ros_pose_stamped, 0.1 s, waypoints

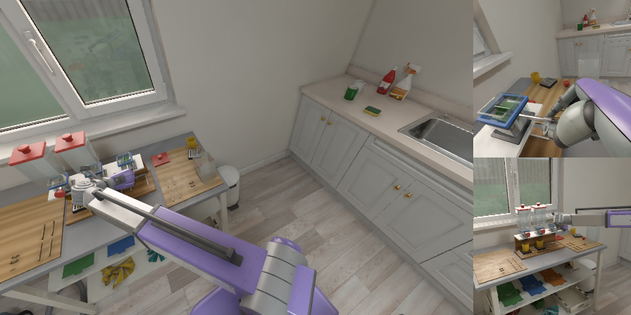R 774 207 200, 73 -9 -67, -11 -99 0, 0, tips 15 39 122, 16 62 122, 7 32 70, -8 29 64, -17 31 56. Base. Camera 23 125 874, 58 -41 -71, -58 -82 0
pose: {position: {x: 0.7744, y: 0.2071, z: 0.1995}, orientation: {x: 0.914, y: -0.051, z: 0.403, w: 0.024}}
gripper: {position: 0.0000}
thumb: {thumb_x: 0.0154, thumb_y: 0.0388, thumb_z: 0.1216}
index: {index_x: 0.0158, index_y: 0.0618, index_z: 0.1221}
middle: {middle_x: 0.0068, middle_y: 0.0321, middle_z: 0.0696}
ring: {ring_x: -0.0077, ring_y: 0.0290, ring_z: 0.0640}
little: {little_x: -0.0172, little_y: 0.0312, little_z: 0.0562}
base: {forward: 0.0000, left: 0.0000, turn_left: 0.000}

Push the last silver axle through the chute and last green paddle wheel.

pose: {position: {x: 0.7791, y: 0.2072, z: 0.1994}, orientation: {x: 0.915, y: -0.048, z: 0.400, w: 0.020}}
gripper: {position: 0.0001}
thumb: {thumb_x: 0.0178, thumb_y: 0.0536, thumb_z: 0.1154}
index: {index_x: 0.0179, index_y: 0.0480, index_z: 0.1185}
middle: {middle_x: 0.0068, middle_y: 0.0325, middle_z: 0.0699}
ring: {ring_x: -0.0079, ring_y: 0.0283, ring_z: 0.0635}
little: {little_x: -0.0165, little_y: 0.0308, little_z: 0.0574}
base: {forward: -0.0007, left: -0.0007, turn_left: 0.000}
